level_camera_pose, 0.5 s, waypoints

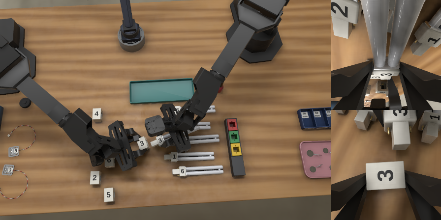R -78 864 195, 53 83 19, 36 -1 -93, 39. L -12 831 202, -47 85 -22, 34 -5 -94, 32. Camera 882, 0 94 34, 100 0 0
R481716299553583519536499407039 L497708300453585478534495406032

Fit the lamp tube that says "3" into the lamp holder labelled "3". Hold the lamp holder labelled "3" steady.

R481716299553583519536499407029 L495711304454586477535494407022
